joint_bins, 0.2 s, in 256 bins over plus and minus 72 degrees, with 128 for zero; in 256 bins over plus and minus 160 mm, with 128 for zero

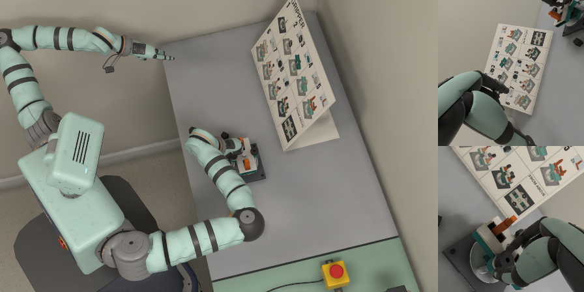R joints 86 42 -76 112 86 -114 139, 496 -65 94, 0 0 -100, 97 -25 0, 14, tips 11 21 105, 12 58 105, 6 37 53. L joints 35 104 -23 126 92 -36 8, 478 303 223, 45 8 -89, -64 73 -26, 61, tips 13 11 103, 13 -89 104, 5 -37 63. Torso joints 246. Base. Camera 74 -784 1838, 21 40 -89, 81 -59 -7

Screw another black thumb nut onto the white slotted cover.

117 137 138 133 112 157 76 57 128 127 128 128 130 128 128 128 128 128 128 128 128 128 128 128 192 128 128 128 128 128 128 128 128 128 128 128 128 128
